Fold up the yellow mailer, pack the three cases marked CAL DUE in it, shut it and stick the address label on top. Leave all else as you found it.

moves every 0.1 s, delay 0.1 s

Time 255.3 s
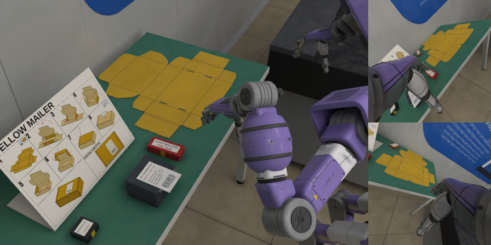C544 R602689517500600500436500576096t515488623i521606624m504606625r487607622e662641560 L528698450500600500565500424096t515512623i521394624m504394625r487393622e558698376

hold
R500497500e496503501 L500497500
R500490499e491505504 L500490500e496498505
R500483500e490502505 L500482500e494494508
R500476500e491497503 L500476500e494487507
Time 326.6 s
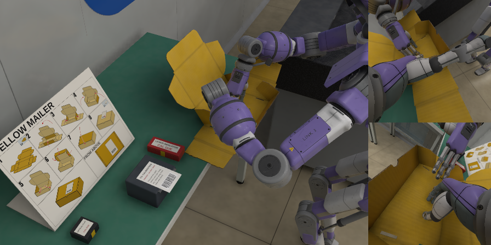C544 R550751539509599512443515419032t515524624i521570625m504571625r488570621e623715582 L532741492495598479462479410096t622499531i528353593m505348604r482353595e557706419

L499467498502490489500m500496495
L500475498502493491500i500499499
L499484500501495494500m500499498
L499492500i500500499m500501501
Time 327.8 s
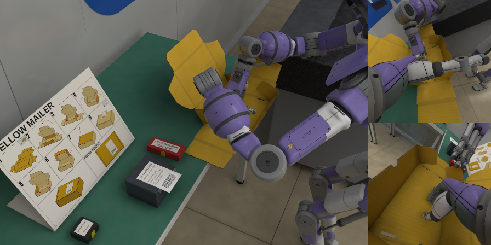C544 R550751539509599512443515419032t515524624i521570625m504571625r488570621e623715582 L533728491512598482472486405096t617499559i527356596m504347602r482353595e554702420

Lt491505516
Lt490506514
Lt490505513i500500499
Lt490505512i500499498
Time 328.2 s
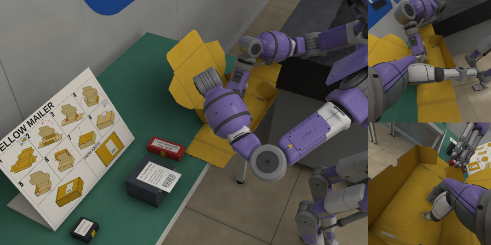C544 R550751539509599512443515419032t515524624i521570625m504571625r488570621e623715582 L533728491512598482472486405096t605504581i527356597m504347602r482353595e554702420

Lt491504510i500498497
Lt489504511i500496495
Lt487504511
Lt487504510
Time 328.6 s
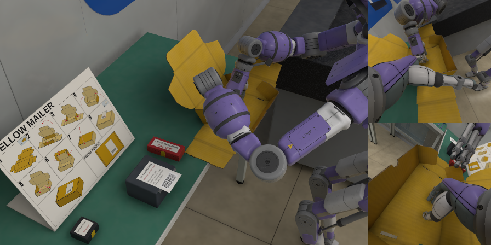C544 R550751539509599512443515419032t515524624i521570625m504571625r488570621e623715582 L533728491512598482472486405096t592510595i527355596m504347602r482353595e554702420

L499501501501499499500t486504510i501500500
L498503501503497495500t483504510i500501501
Ri500520502 L497505501505496490500t483503509
L497507501508494487500t484502508i500501501
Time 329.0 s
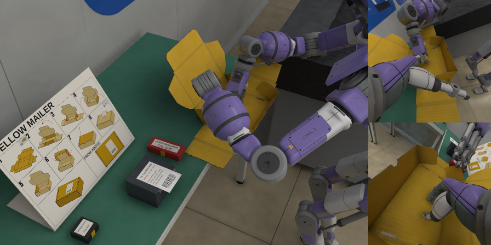C544 R550751539509599512443515419032t515524624i521570625m504571625r488570621e623715582 L533728492518597485474490404096t572515608i527355595m504347602r482353595e554703420

L497507501509493486500t481502508i500502502
Ri500520501 L497507502509493485500t480501507
L497507503509493485500t483501505
L498506503509492485500t484500504
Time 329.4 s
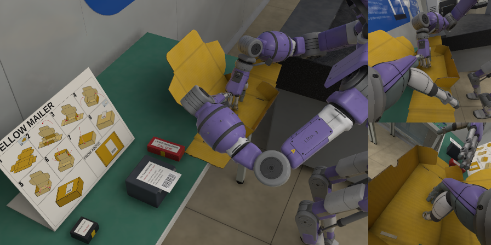C544 R550751539509599512443515419031t515524624i521570626m504571625r488570621e623715582 L533730493539592501484508402096t548517618i527357597m504347602r482353595e557706419

Ri500520500 L498506503509492485500t483500503
L498505503508493485500t483499502
L498504503508493485500t483499501
L498504504509493485500t485499501
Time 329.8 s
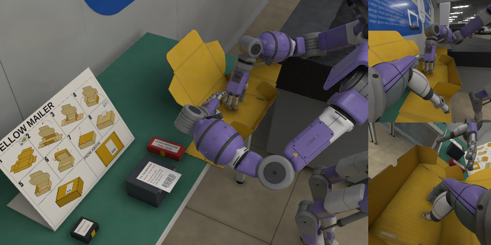C544 R550751539509599512443515419032t515524624i521570625m504571625r488570621e623715582 L533732495558579519499524403096t527517621i527357597m504347602r482353595e560711420

L498504504509493485500
L498503504509493485500
L498502504509493485500t499500500
Ri499520501m501500500 L498502505509492485500
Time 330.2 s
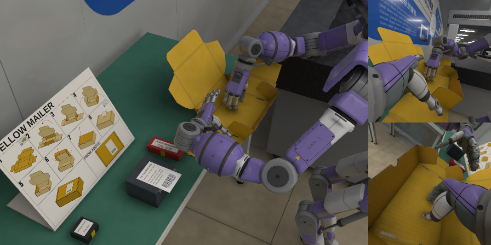C544 R550751539509599512443515419032t515524624i521570625m504571625r488570621e623715582 L533732497571560536516536408096t515516622i527357597m504347602r482353595e563716422

L498502505508493486500
L497501505508493485500
L497500505509493485500
Ri500520502 L497501505508493486500
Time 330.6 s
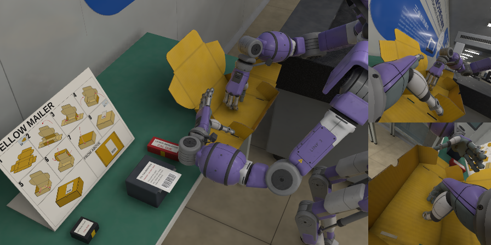C544 R550751539509599512443515419032t515524624i521571625m505570625r488570621e623715582 L533731500577537551535542416096t515516622i527357597m504347602r482353595e568721425

L497503505507494487500
Rm499500500 L498512503505496491500
L499519501501499496500
L502520499
